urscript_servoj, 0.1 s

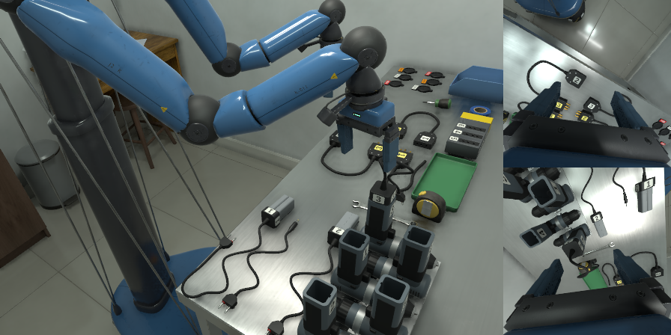R joints -14 35 83 0 -111 -41, 622 -76 1063, 10 3 -99, -82 57 -6, 94. L joints 23 17 96 0 -113 -23, 491 393 982, 0 0 -100, 0 100 0, 94. Torso joints 786. Base. Camera 623 -752 1547, -28 75 -60, 96 28 -10
servoj([-0.2494, 0.6046, 1.4440, 0.0079, -1.9424, -0.7156]) # right
rq_move(0) # right
servoj([0.4065, 0.2948, 1.6827, -0.0001, -1.9772, -0.4066]) # left
rq_move(0) # left
set_torso([0.786])
set_base([0.000, 0.000, 0.0000])

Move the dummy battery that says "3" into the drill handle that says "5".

servoj([-0.2147, 0.7267, 1.2263, -0.0038, -1.9129, -0.9566]) # right
servoj([0.4077, 0.2952, 1.6816, 0.0004, -1.9771, -0.4075]) # left
set_base([0.000, 0.000, 0.0004])
